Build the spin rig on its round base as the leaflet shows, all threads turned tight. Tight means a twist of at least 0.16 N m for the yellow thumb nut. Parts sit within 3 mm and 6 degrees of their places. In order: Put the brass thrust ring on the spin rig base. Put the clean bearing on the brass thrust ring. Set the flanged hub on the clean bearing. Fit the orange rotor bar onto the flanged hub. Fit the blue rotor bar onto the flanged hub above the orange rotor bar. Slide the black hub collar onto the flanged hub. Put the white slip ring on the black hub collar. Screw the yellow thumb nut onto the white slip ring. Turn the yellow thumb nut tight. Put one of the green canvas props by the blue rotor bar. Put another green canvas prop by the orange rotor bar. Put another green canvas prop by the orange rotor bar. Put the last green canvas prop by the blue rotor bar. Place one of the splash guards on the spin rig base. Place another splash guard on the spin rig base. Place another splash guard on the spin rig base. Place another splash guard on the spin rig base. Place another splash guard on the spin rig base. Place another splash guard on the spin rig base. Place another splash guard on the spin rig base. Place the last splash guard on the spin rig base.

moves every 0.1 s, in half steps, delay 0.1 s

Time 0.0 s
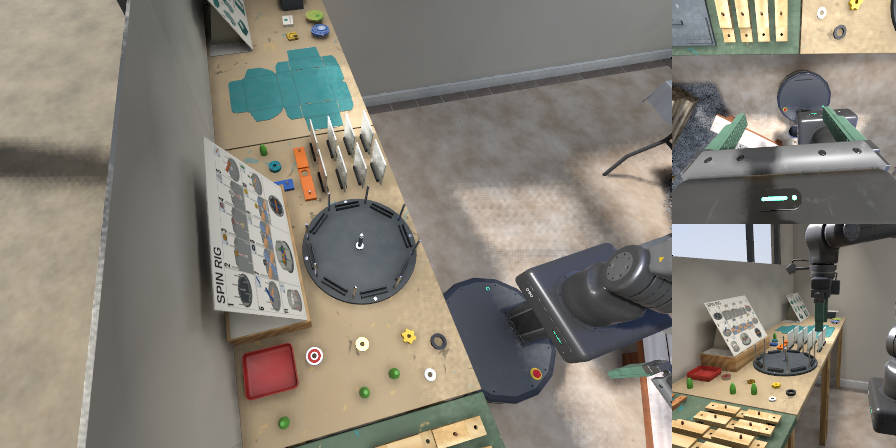C560 R622642250500600500469500595110e677556318

hold
B501497500
B502491500
B505482500
B507472500
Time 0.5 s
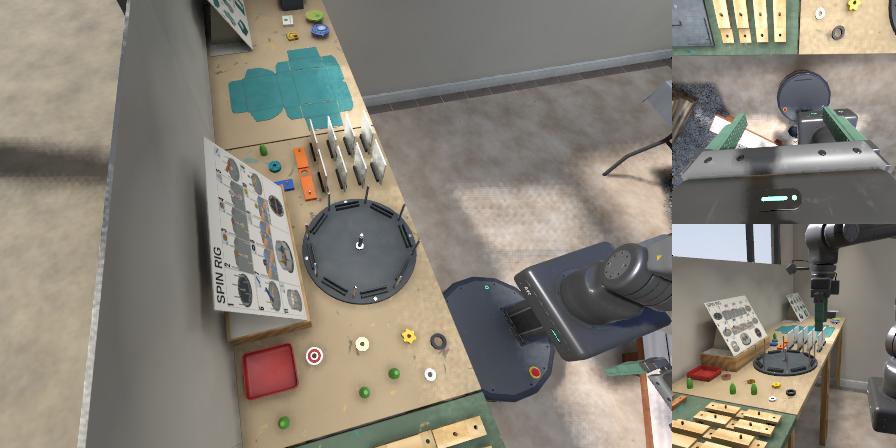C560 R620642253500600500469500595110e675556322

B509464500
B511457500
B513450500
R498500501 B515445500
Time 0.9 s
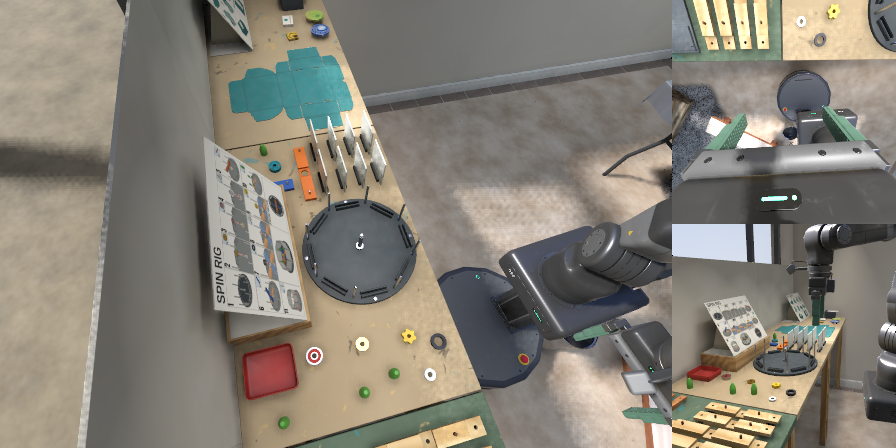C560 R609642269500600500469500595110e664556338

B516441500
B517437500
B517435500
B517435500
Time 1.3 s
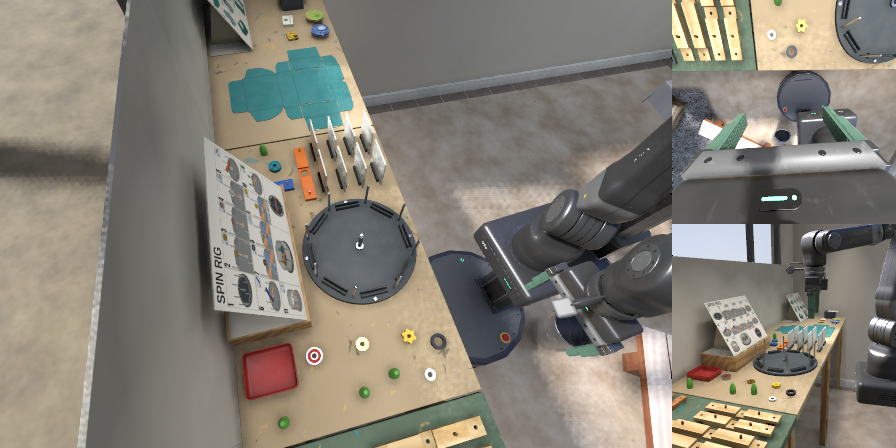C560 R593642293500600500469500595110e649556362

B517436500
B516438500
B515441500
B514446500
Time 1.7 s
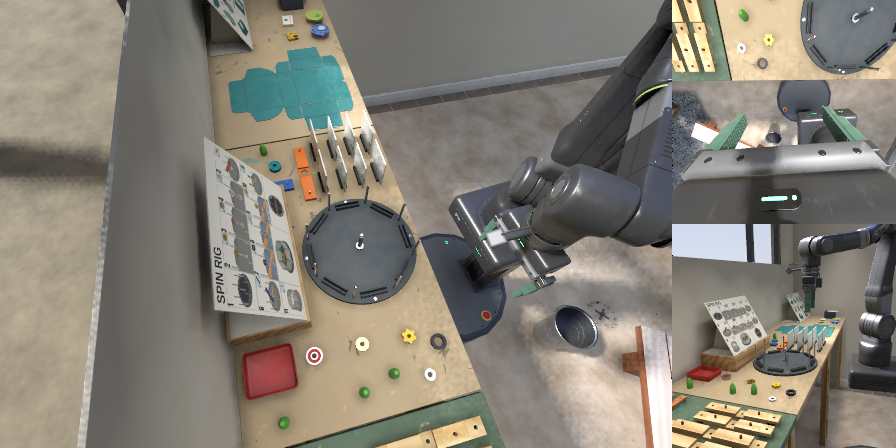C560 R578642318500600500469500595110e633556386

B513452500
B511458500
B509466500
B507474500
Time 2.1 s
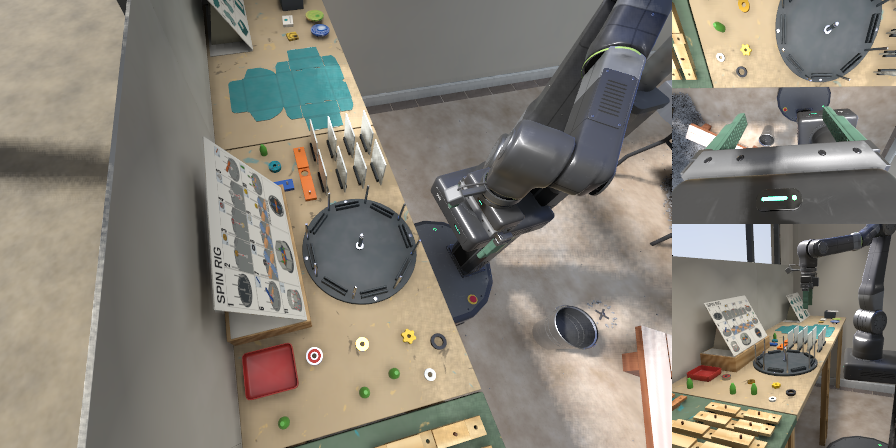C560 R567642335500600500469500595110e622556403

B505483500
B502492500
hold
hold
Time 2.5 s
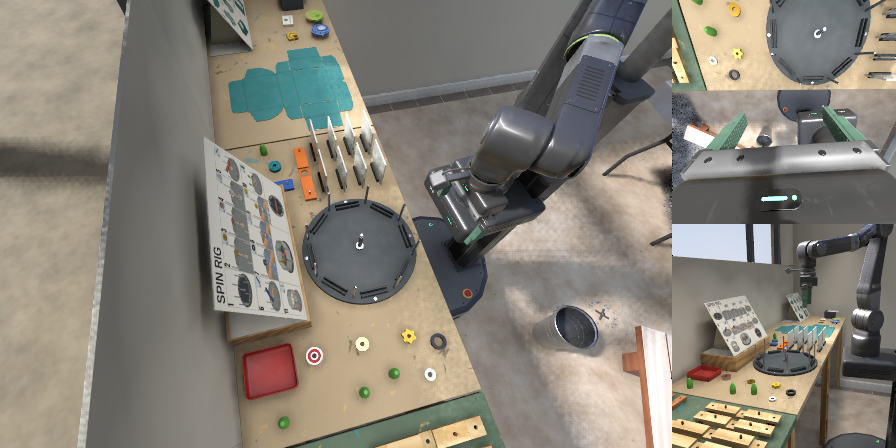C560 R564642339500600500469500595110e620556407

hold
hold
R491500492500498500460
R482502479500498500460
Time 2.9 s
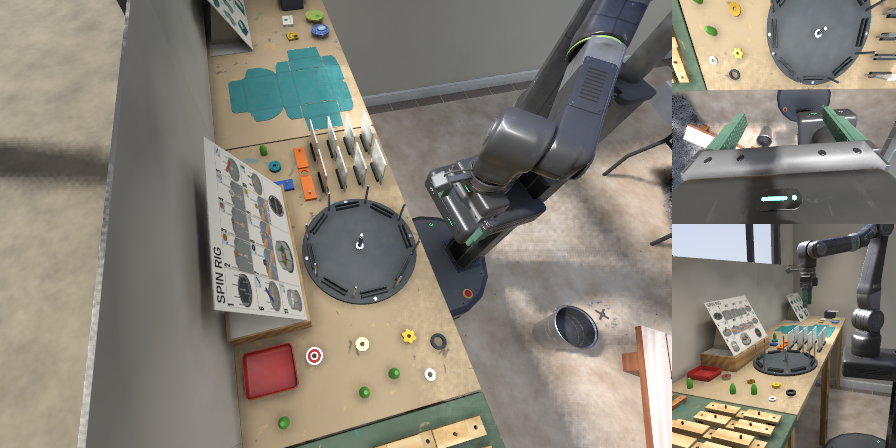C560 R564642337500600500468500595110e619556406

R468524464500498500460
R459548456500496500500
R454562449500494500460
R453570448500494500472
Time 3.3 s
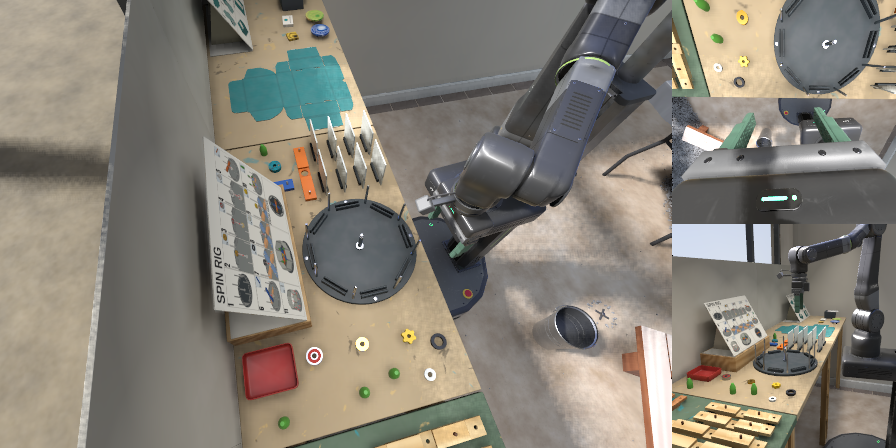C560 R556651328500600500466500594067e611556392

R454574449498494501500
R454574449498494501500
R457574450498494501500
R457574450498496501500
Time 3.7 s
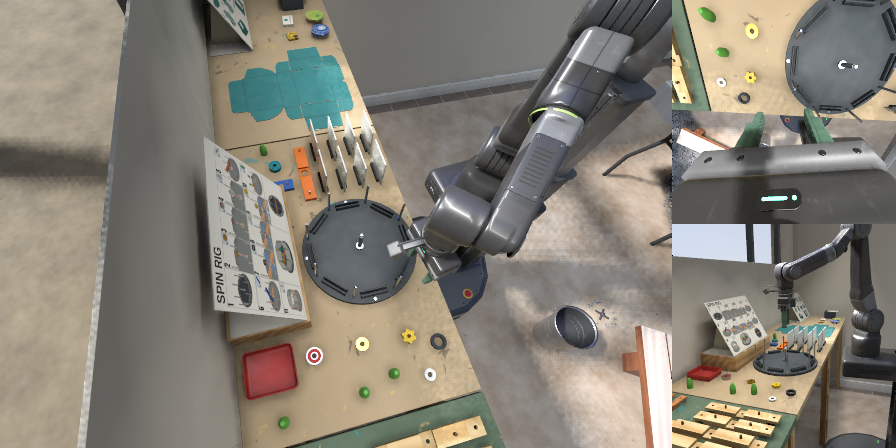C560 R546668316500600500461500592056e599561373

R455574451498496501500
R457576453498494501500
R457576453498494501500
R457576453498494501500
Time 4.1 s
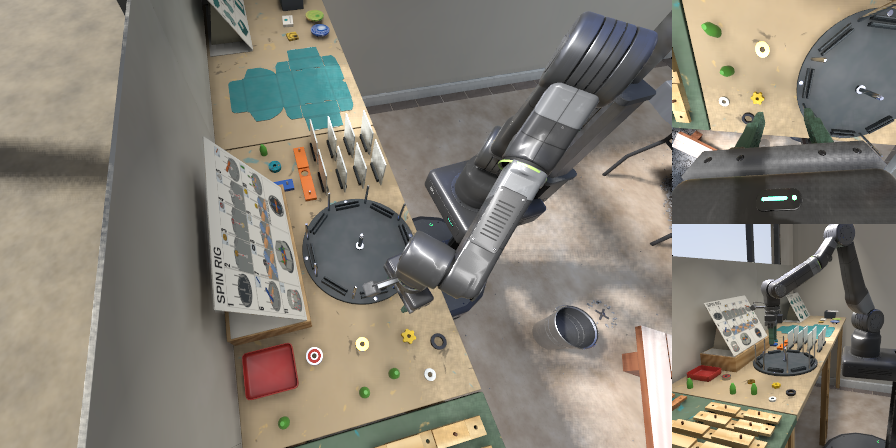C560 R536685305500600500458500591056e588570356

R459576453
R461576455500496500500
R462576456500494500500
R463576461498496501500
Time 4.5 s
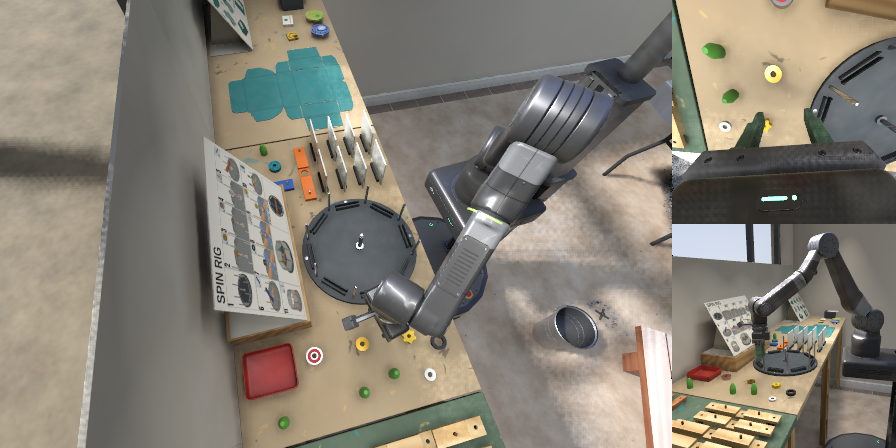C560 R527703294501600501454500589056e577584341

R470568467498496501500
R476558475
R486542485498498501500
R492530493
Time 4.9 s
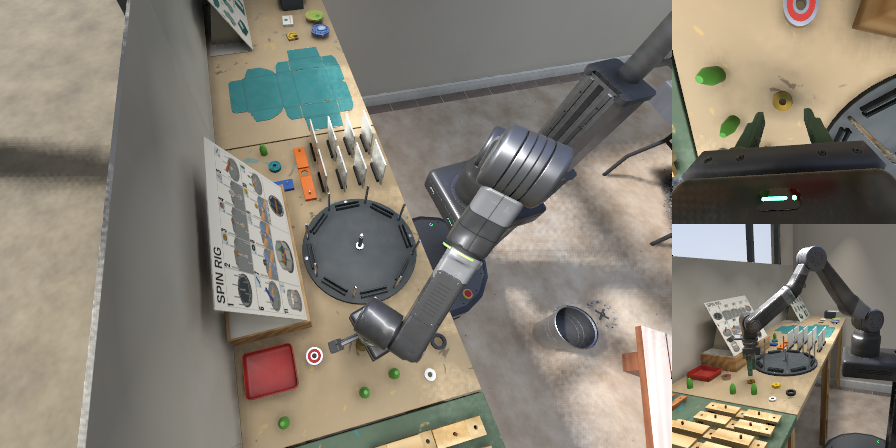C560 R521717287501600500452500588056e571594333

R499514498
hold
R501496502
hold
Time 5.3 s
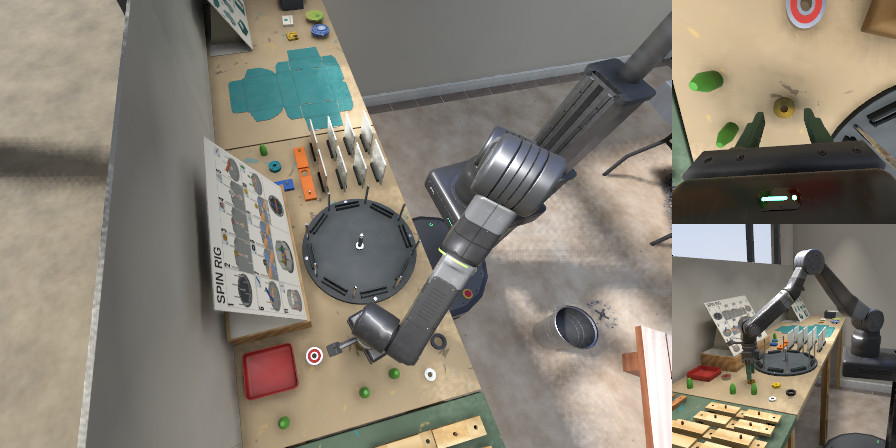C560 R521719287500600500452500588056e570596332

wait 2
R502498503
R504496505
R502496503
hold
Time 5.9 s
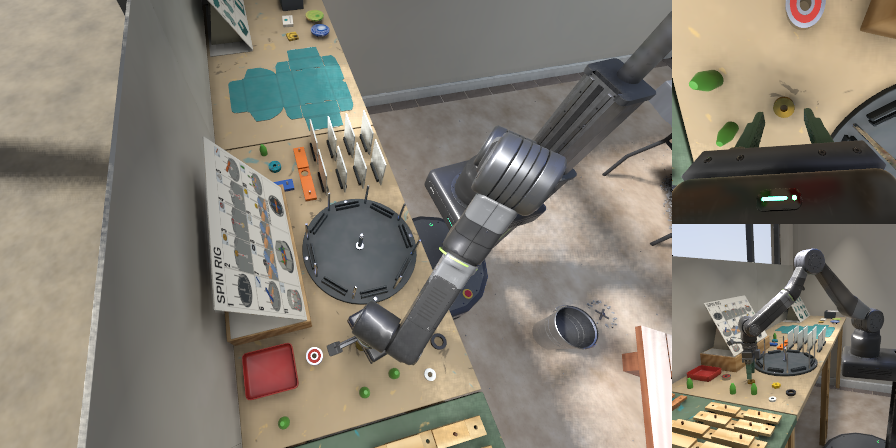C560 R521718287500600500452500588056e570595332

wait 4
R500512503
R500524503
R498530501
R501528502
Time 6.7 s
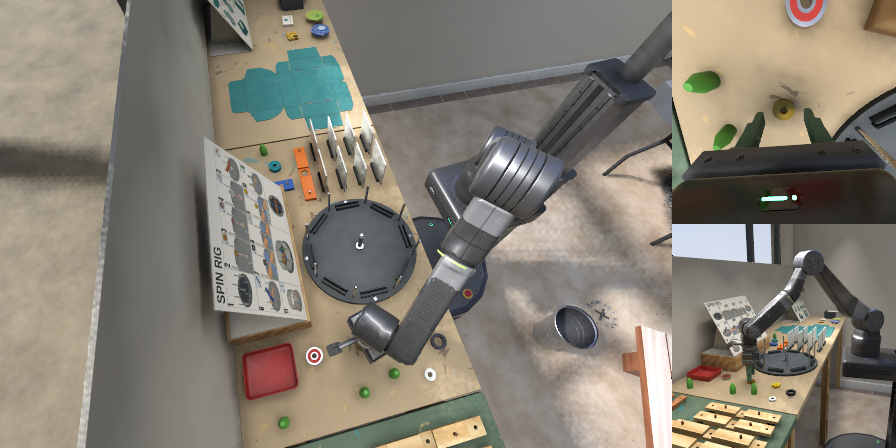C560 R520722287500600500452500588056e569598330

R501520502
R501510502
R502504503
hold
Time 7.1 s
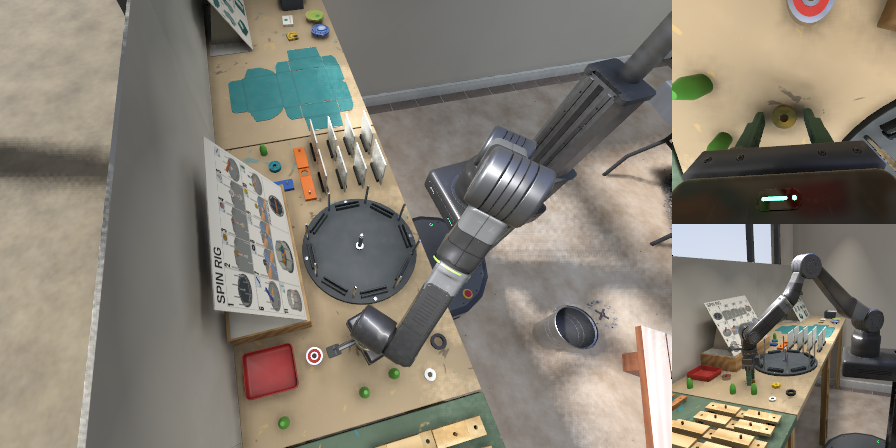C560 R520726287500600500452500588056e568600329

hold
R501498502500500500467
hold
hold
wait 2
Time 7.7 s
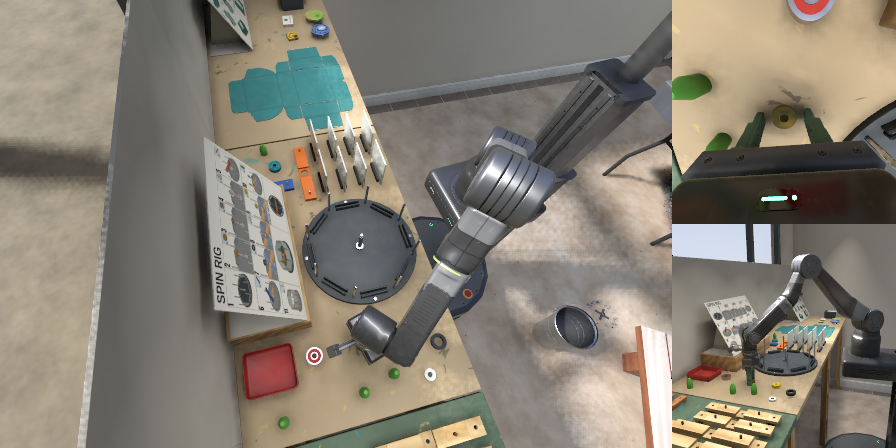C560 R521727287500600500452500588035e568600329

hold
hold
hold
R500480503
R501458504
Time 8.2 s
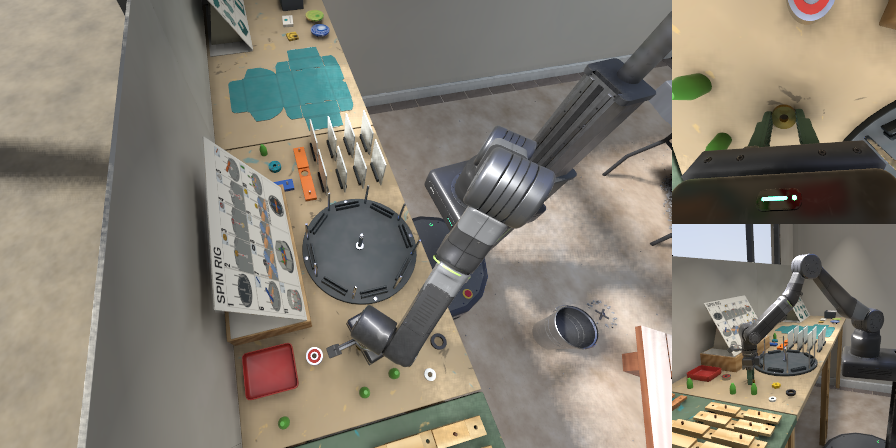C560 R520725287500600500452500588032e569599329

R501436512
R502420519
R502414536
R503416553
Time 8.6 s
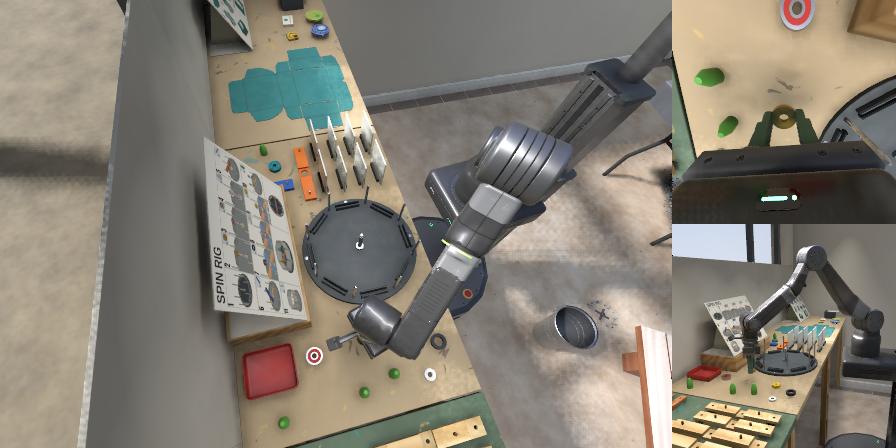C560 R521709291500600500452500588032e572589338

R501428572
R502444586
R504460595
R505474599
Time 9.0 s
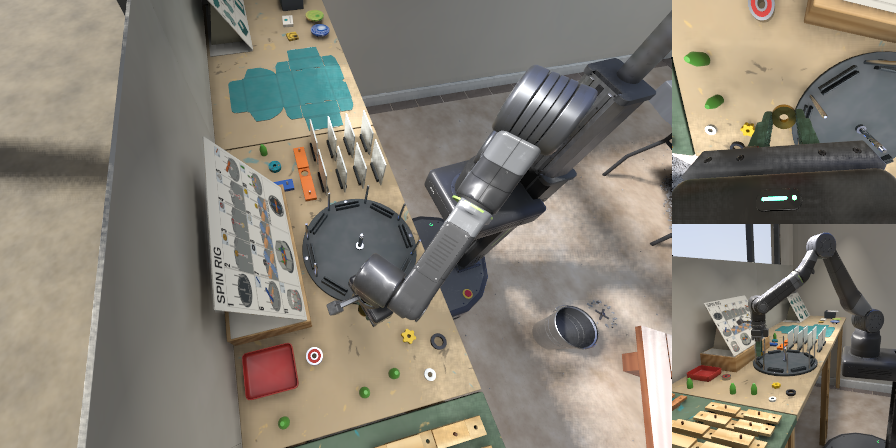C560 R521696309500600500452500588032e576577352

R504486602
R504494605
R504496605
R506496604
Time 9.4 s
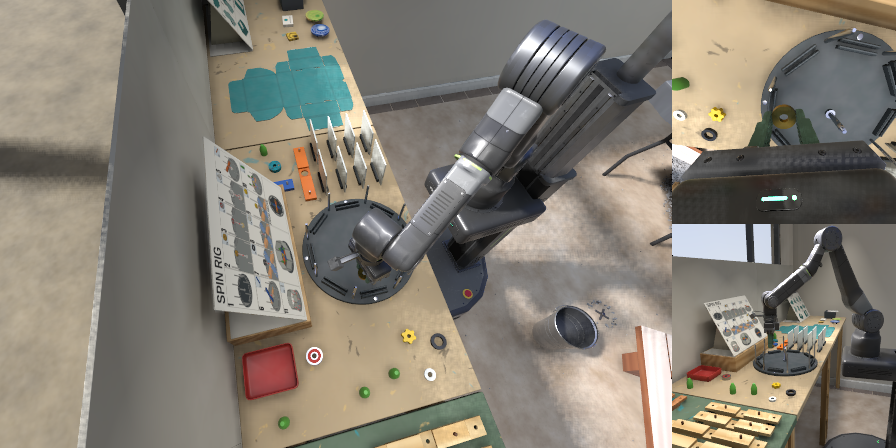C560 R521695332500600500452501588032e578570364

R504500602
R504504598
R504514585
R504522565
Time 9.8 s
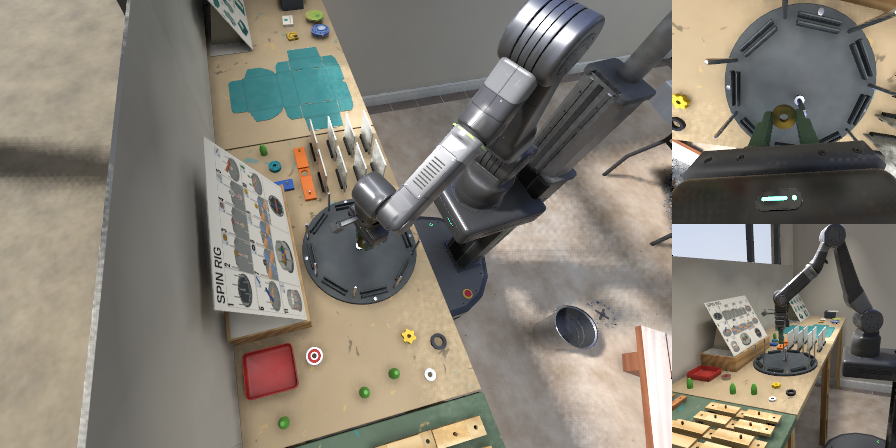C560 R522696353500600499452501588032e578567374

R502526539
R502524519
R503514508
hold
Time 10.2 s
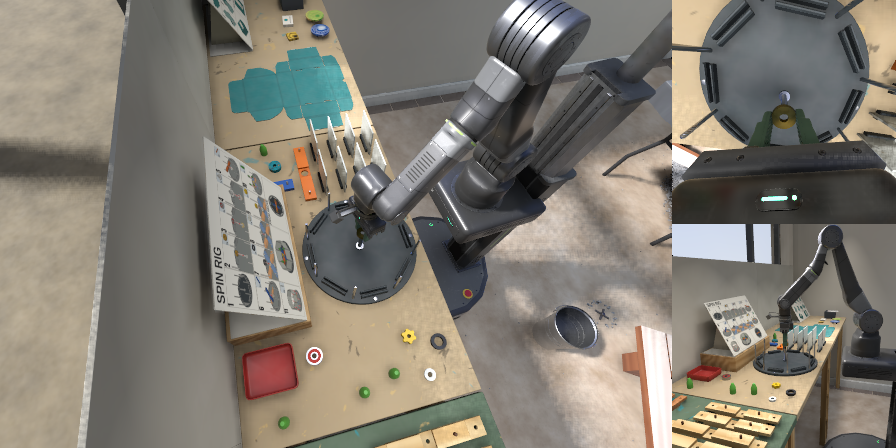C560 R522701358500600500452500588032e575568374

hold
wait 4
R500500500
R498504501
R498506501
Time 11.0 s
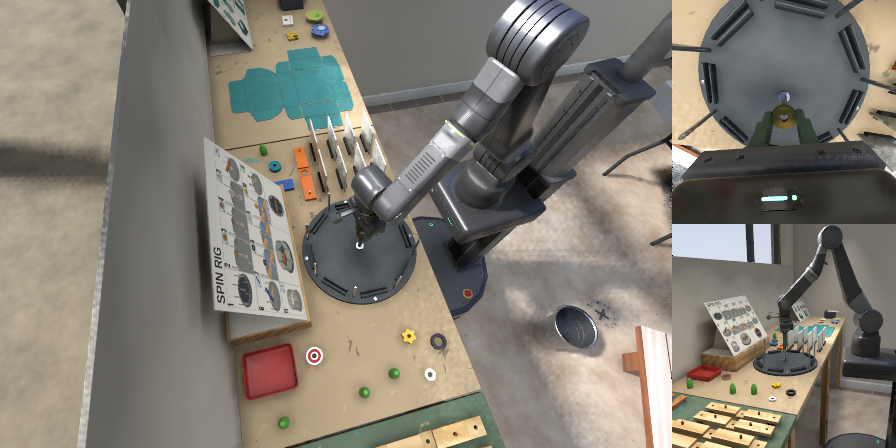C560 R522702358500600500452500588032e574569373

R500508500
R503508500
R503508500
R501510502
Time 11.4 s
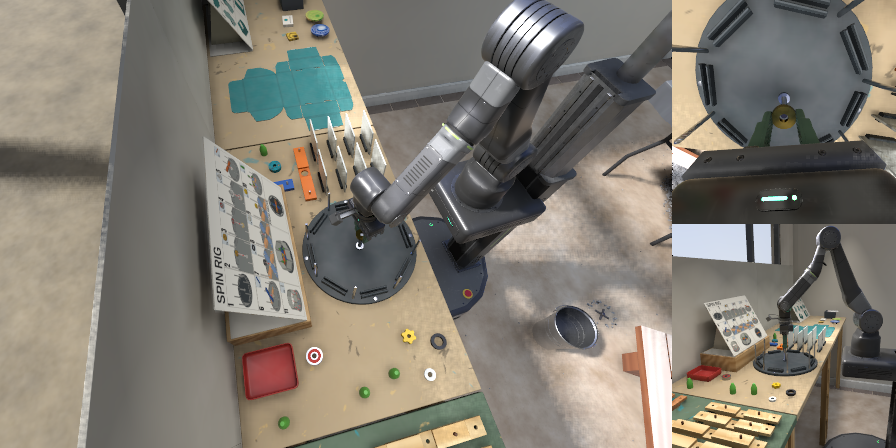C560 R521704358500600500452500588032e573570372

R501510502
R501510502
R503510500
R503506500
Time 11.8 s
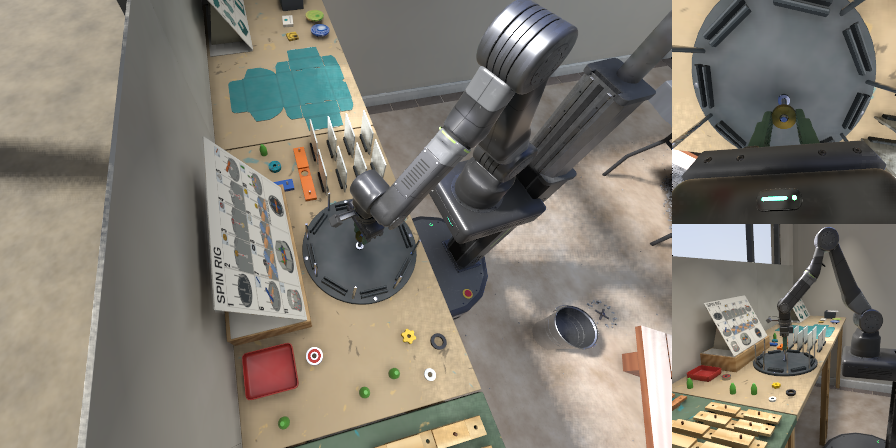C560 R521707358500600500452500588032e571571371

hold
R501498502
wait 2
R501518502
R501536502
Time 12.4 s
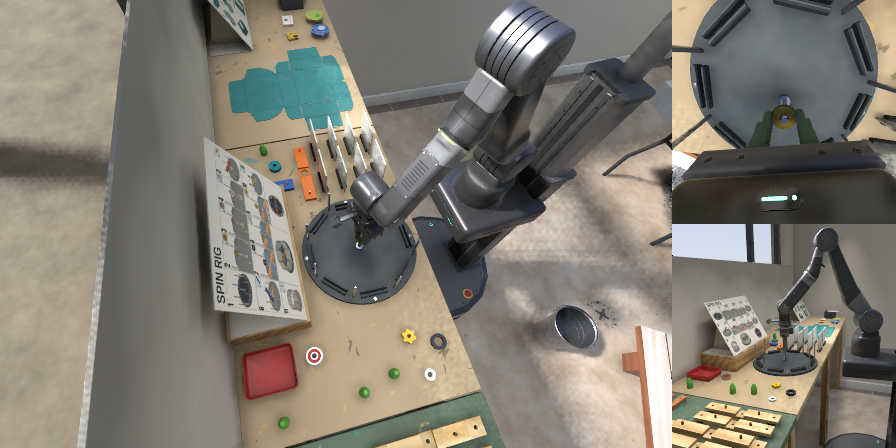C560 R521708358500600500452500588032e569572370

R501540502
R503540500
R503540500
R501536502
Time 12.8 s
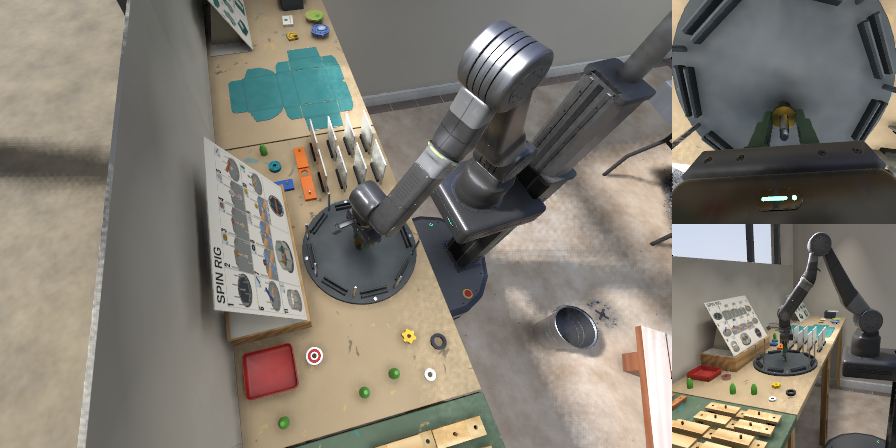C560 R521718358500600500452500588032e563577366

R501524502
R501512502
R501504502
hold
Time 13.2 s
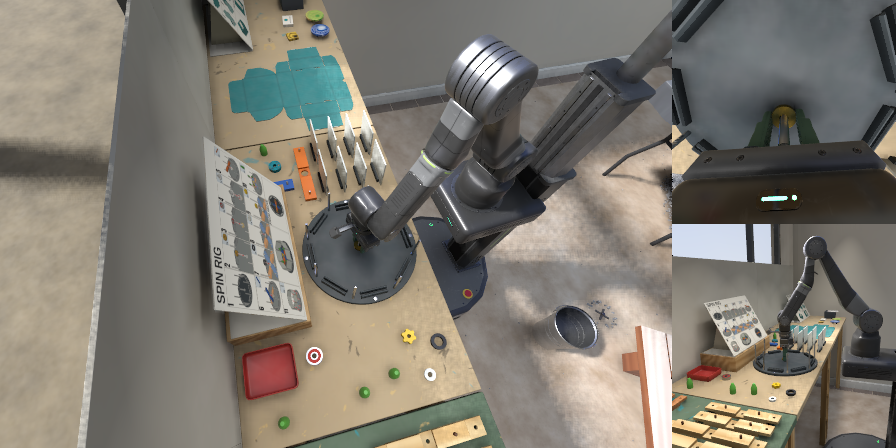C560 R521722358500600500452500588032e560579365

hold
R501498502
hold
hold
hold
R501500502500500500519
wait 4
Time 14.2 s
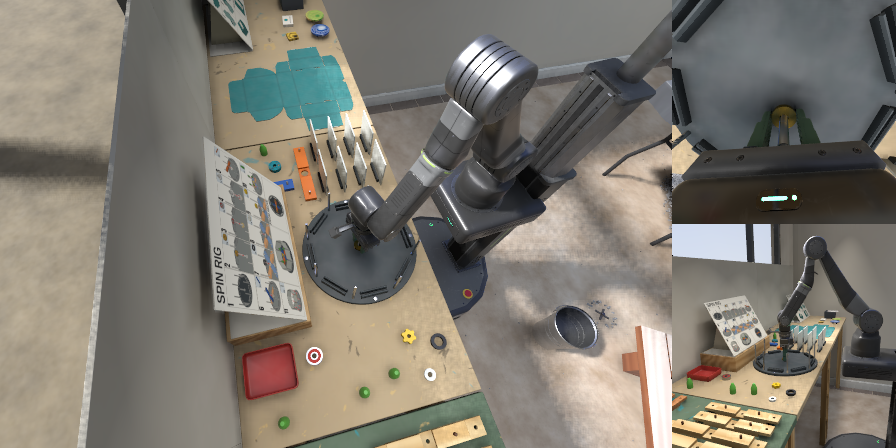C560 R521722358500600500452500588051e560580365

hold
R503498500
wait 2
R501482502500500500512
R502462499
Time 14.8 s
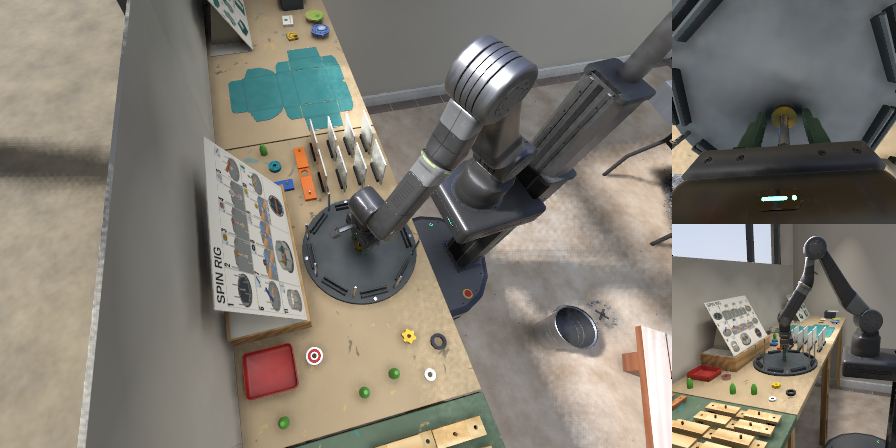C560 R521720358500600500452500588051e561579365

R501438494
R495424486500502500500
R488418471500504500500
R481422454500504500500
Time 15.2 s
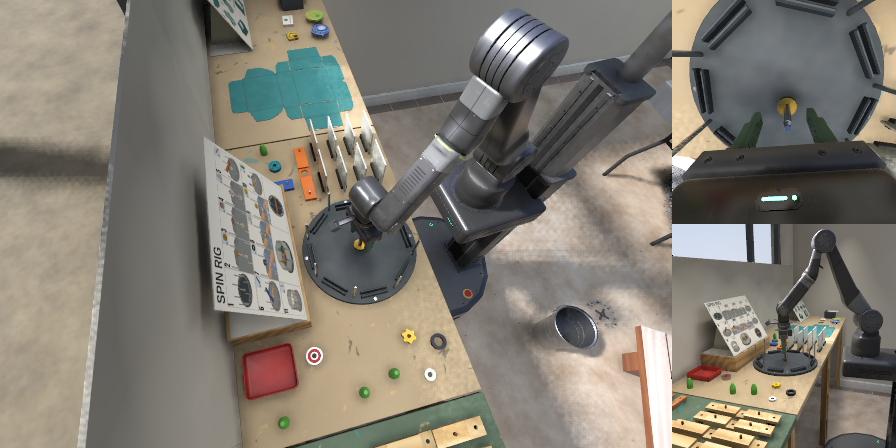C560 R520705355500600500453500588063e571571370

R472440433500506500500
R466462418500508500500
R462484411500508500500
R461496409500510500500
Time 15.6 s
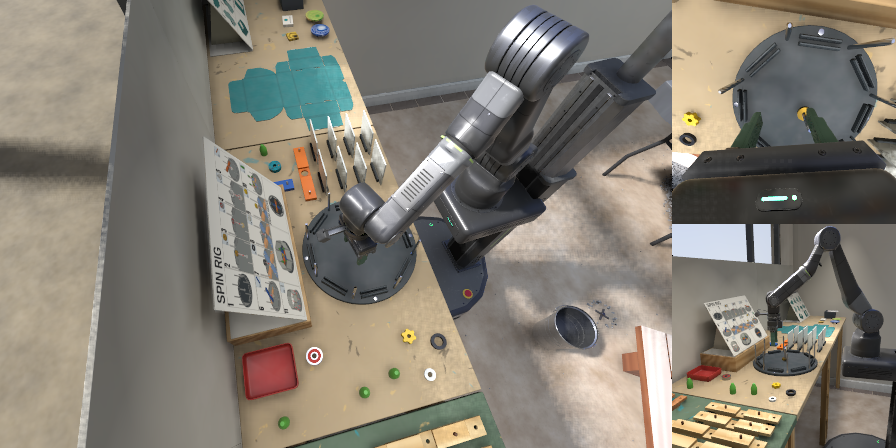C560 R513695337500600500458500591063e573572365

R461500409498510501500
R461502409498508501500
R461502409498508501500
R461502409498510501500
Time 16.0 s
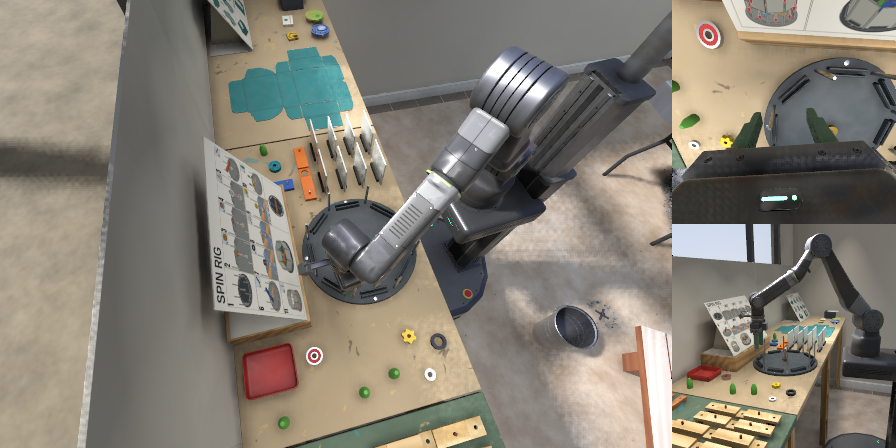C560 R504696316500600500465500594063e567581354

R462502411498510501500
R461502412500508500500
R462508411500508500500
R462518413498508501500
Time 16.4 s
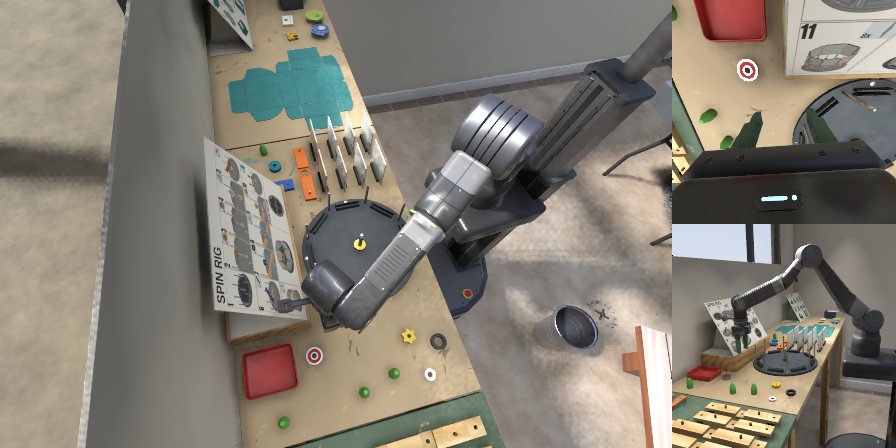C560 R495697296500600501472499596063e561593342

R467538423497508500500
R472556436497506500500
R481564459498504501500
R492560479
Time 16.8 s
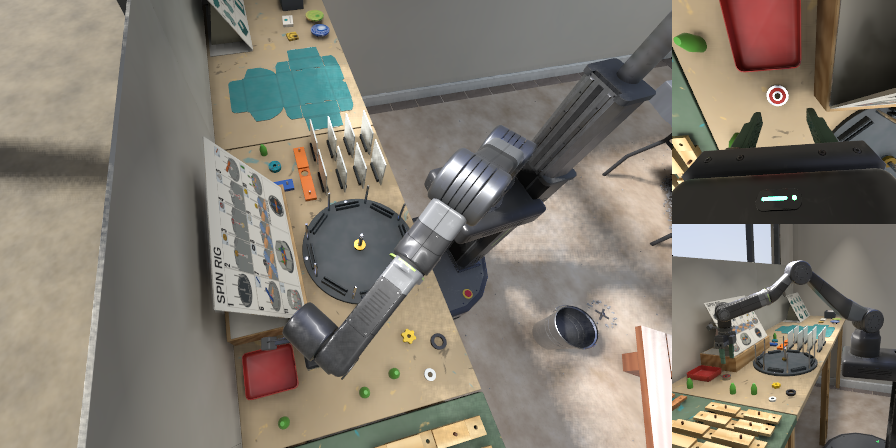C560 R489709281500600501476500597063e555609331

R497548492
R499536498
R501516502
R502504503
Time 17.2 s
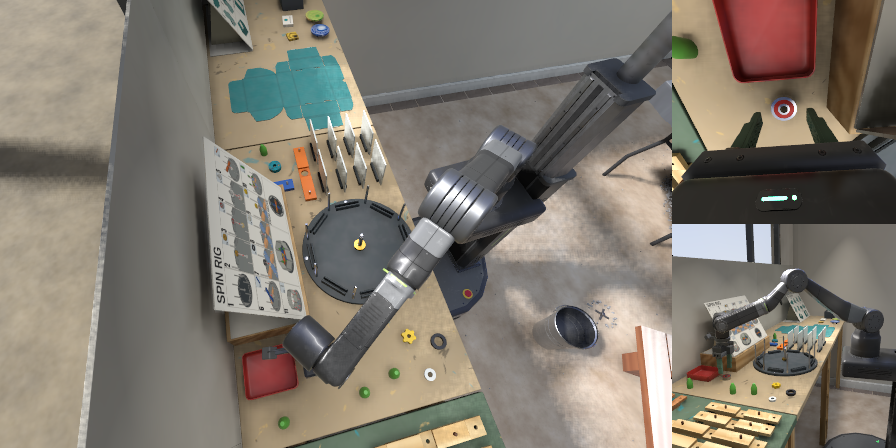C560 R488717279500600500477500597063e553615329

hold
hold
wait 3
R501512502
R504528502
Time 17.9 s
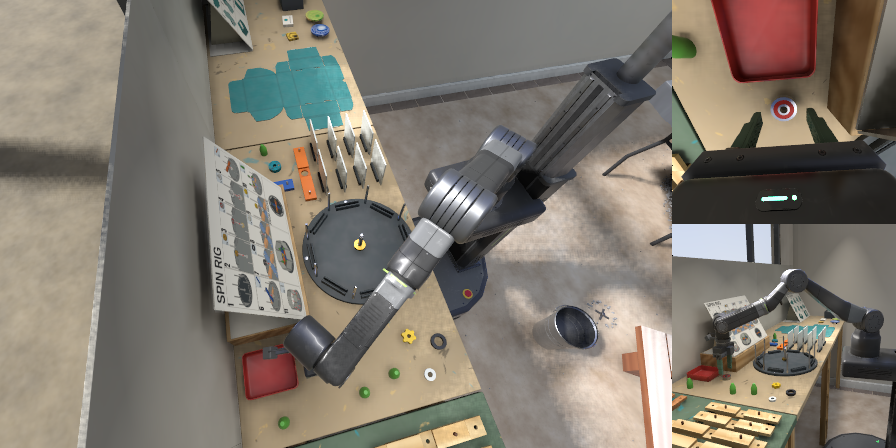C560 R488718279500600500476500597063e553615329

R504534502
R502530503
R501522502
R501514502
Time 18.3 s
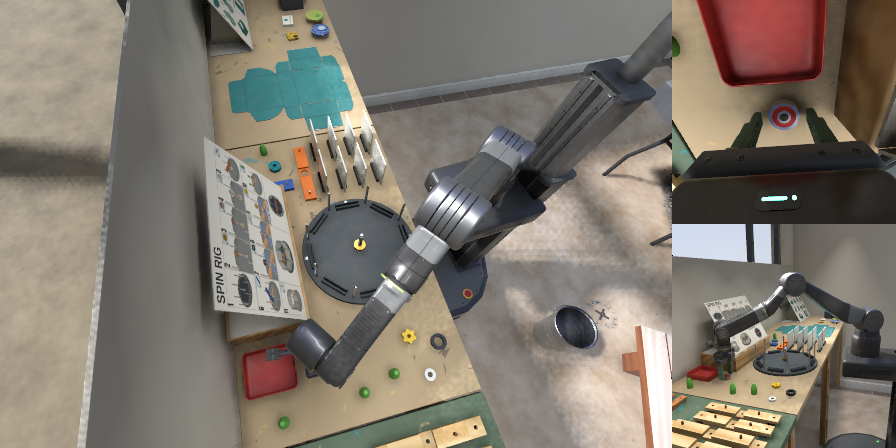C560 R488725279500600500476500597063e552619327

hold
hold
R501498504500500500467
hold
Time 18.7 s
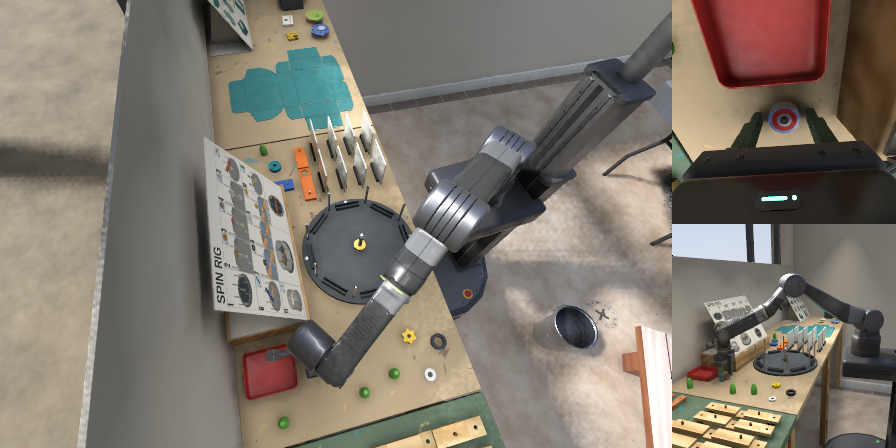C560 R488726279500600500476500597063e552619327

R501498502
hold
hold
hold
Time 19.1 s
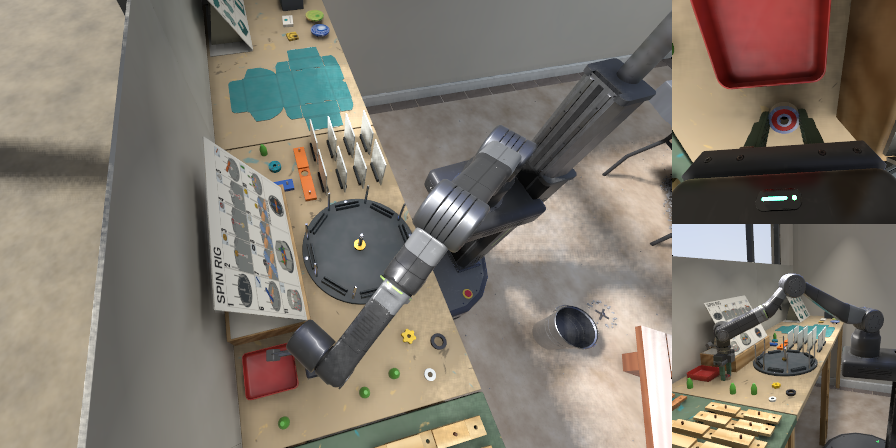C560 R488726279500600500476500597040e552619327

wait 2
R502480503
R502460506
R505438514
R511426524
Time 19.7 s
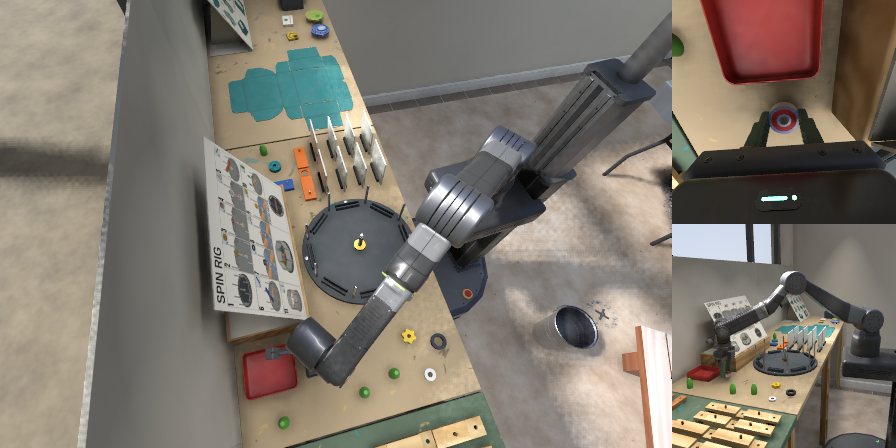C560 R489719281500600500476500597040e554614329

R518420544
R527428562
R532440576
R534452582
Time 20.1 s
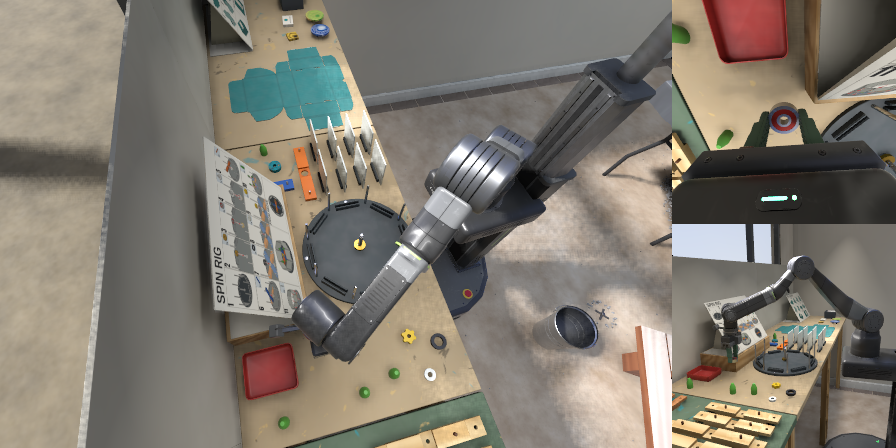C560 R494703293500600500476500597040e559597339

R538464587
R540474590
R540480593
R540486595
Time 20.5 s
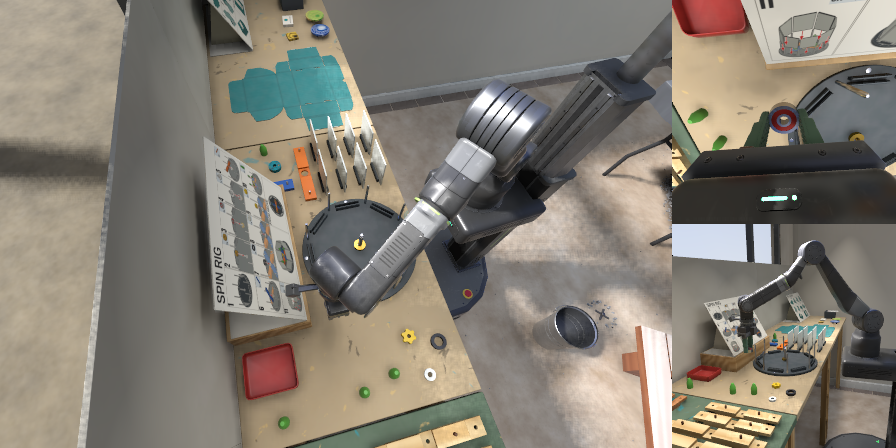C560 R502698313500600500476500597040e566583352

R541490594
R540492593
R540494593
R540496593
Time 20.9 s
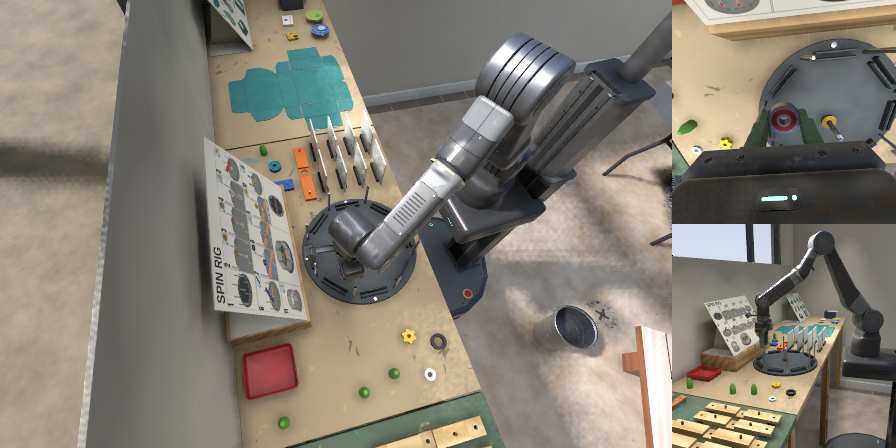C560 R511696333500600500476500597040e571574363

R540500593
R539504588
R532508576
R526512561
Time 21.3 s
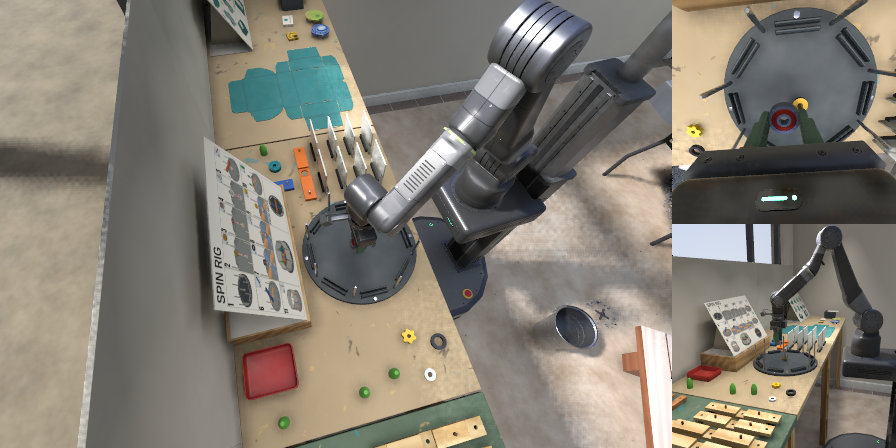C560 R519697352500600500476500597040e575568372

R519518541
R512518523
R507510510
hold
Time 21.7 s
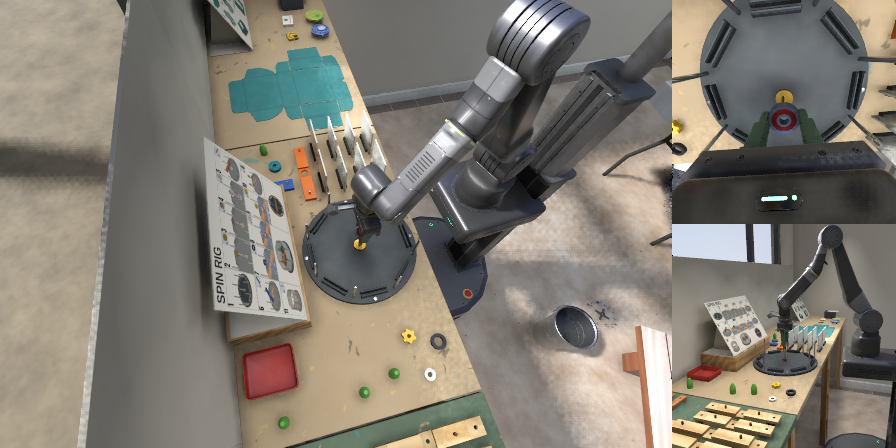C560 R521701358500600500476500597040e575568374

R501498502
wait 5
R500500500
R502502499
R502504499
R501508502
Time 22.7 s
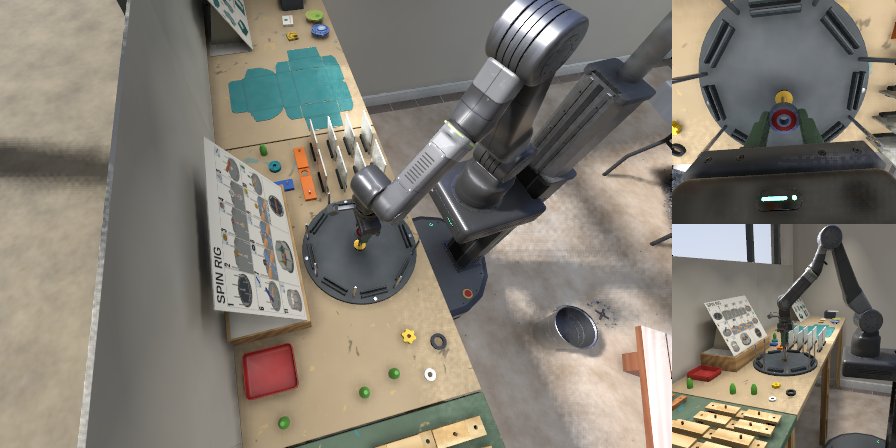C560 R521702358500600500477500597040e574569373

R501510502
R501510502
R503508500
R503508500
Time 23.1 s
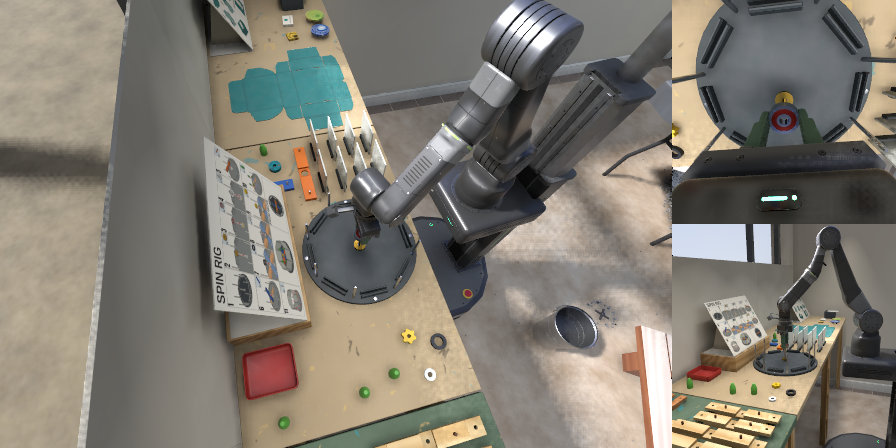C560 R521704358500600500477500597040e572570372

R501508502
R501508502
R501506502
hold
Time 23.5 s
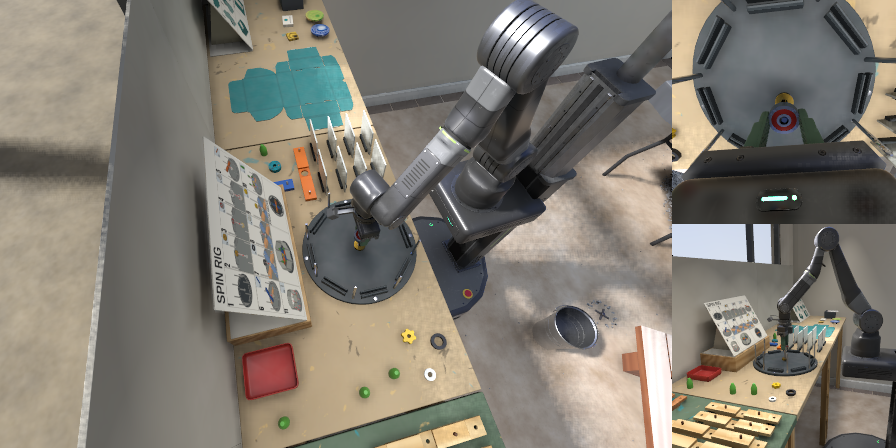C560 R521706358500600500476500597040e571571371

R501500502
hold
hold
R503514500
R503528500
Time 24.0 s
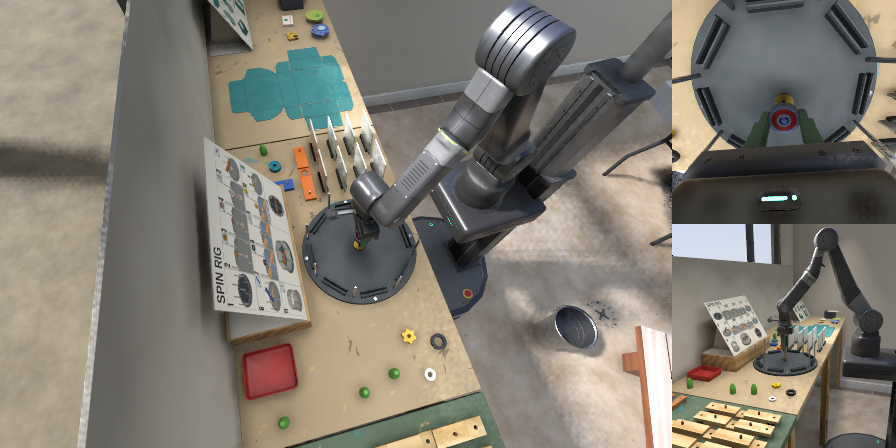C560 R521707358500600500477500597040e570572371

R501534502
R501534502
R503534500
R503532500
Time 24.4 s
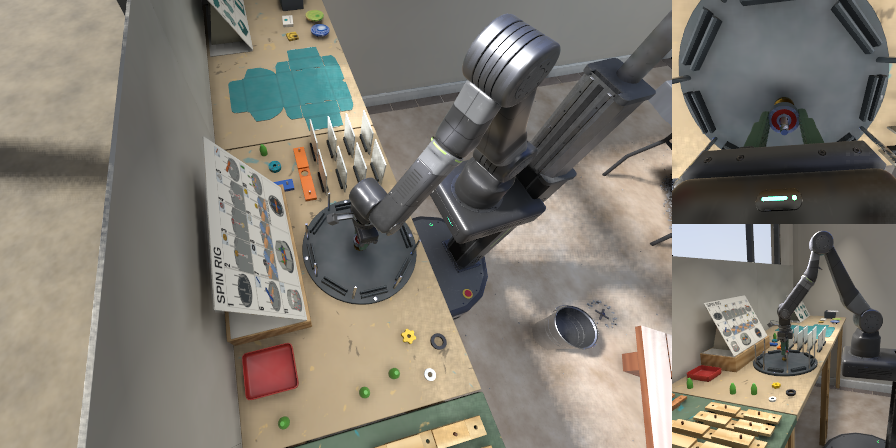C560 R521715358500600500477500597040e564576367

R501522502
R501510502
R501502502
hold
